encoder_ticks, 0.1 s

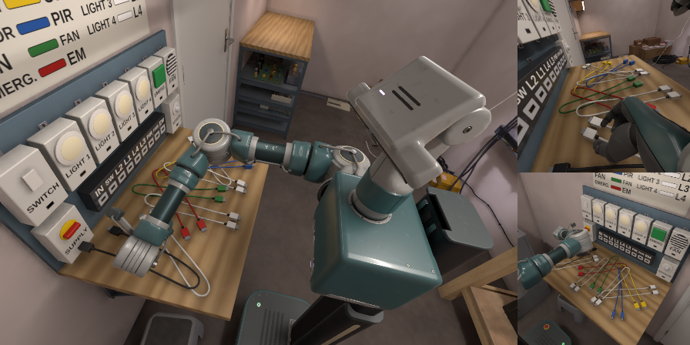R joints 89 4 -113 83 -113 115 31, 567 -45 64, 62 -30 -72, -45 -89 -2, 14, tips 14 27 124, 15 68 125, 7 44 70, -10 41 63, -21 39 58. Torso joints 701. Base. Camera 253 312 738, 3 -71 -71, -97 -19 15
3056,2096,758,2987,760,3354,2397,14,14,27,124,15,68,125,7,44,70,-10,41,63,-21,39,58,701,0,0,2048

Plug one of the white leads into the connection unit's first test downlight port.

3061,2123,731,2998,813,3349,2452,14,15,27,124,15,68,125,6,44,72,-10,41,65,-21,39,60,700,0,0,2048
